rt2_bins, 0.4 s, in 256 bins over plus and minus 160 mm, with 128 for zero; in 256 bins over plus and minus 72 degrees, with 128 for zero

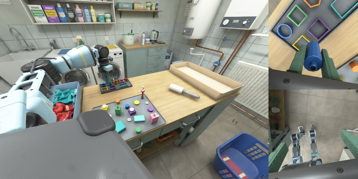R 388 -191 343, 0 0 -100, 0 -100 0, 110. L 426 636 105, -1 -1 -100, 20 -98 0, 30. Base. Head 47 38. Camera 177 63 471, 53 58 -62, 73 -68 0

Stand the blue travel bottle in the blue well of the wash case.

0 128 128 128 128 128 128 0 121 187 107 128 128 130 200 128 128 128 128 128
